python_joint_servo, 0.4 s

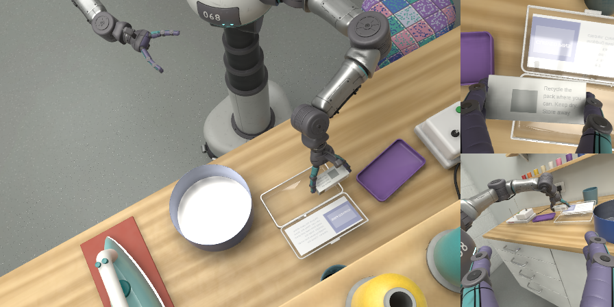R joints 142 79 30 138 14 -27 -5, 250 -90 1063, 17 98 -7, 95 -18 -25, 83, tips 0 -50 96, 8 49 97, -8 49 97. L joints 109 56 62 88 68 73 -5, 433 354 943, 35 40 -85, 74 -67 -1, 83, tips 0 48 97, 8 -46 97, -8 -50 96. Torso joints 311. Camera 797 341 1927, -34 -21 -91, -28 95 -12
right.servo_j([2.475, 1.387, 0.517, 2.407, 0.245, -0.476, -0.081])
right.gripper.move(0.083)
right.move_thumb(0.000, -0.050, 0.096)
right.move_index(0.008, 0.049, 0.097)
right.move_middle(-0.008, 0.049, 0.097)
left.servo_j([1.898, 0.970, 1.079, 1.540, 1.193, 1.277, -0.089])
left.gripper.move(0.083)
left.move_thumb(0.000, 0.048, 0.097)
left.move_index(0.008, -0.046, 0.097)
left.move_middle(-0.008, -0.050, 0.096)
torso.move(0.311)

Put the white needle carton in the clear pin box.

left.servo_j([1.817, 0.764, 1.091, 1.424, 1.214, 1.235, -0.027])
left.gripper.move(0.070)
left.move_thumb(0.000, 0.039, 0.100)
left.move_index(0.008, -0.038, 0.099)
left.move_middle(-0.008, -0.043, 0.099)
